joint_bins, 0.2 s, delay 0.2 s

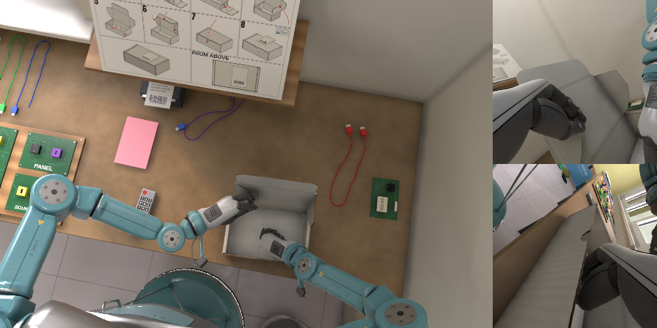R joints -64 113 18 123 -37 -10 71, 377 -274 16, 37 -7 -93, 19 98 0, 0, tips 11 39 122, 22 45 121, 4 50 125. L joints 83 5 -113 103 154 51 -58, 435 -195 150, 30 -64 -70, -59 45 -67, 0, tips 14 -42 124, 22 -52 126, 4 -51 124. Torso joints 255. Base. Camera 292 -204 1286, 22 3 -98, 14 -99 0

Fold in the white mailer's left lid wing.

137 129 121 131 131 128 127 203 130 120 128 126 139 126 129 137 126 128 147 124 144 111 115 133 255 128 143 122 127 112 122 129 111 121 128 128 128 128
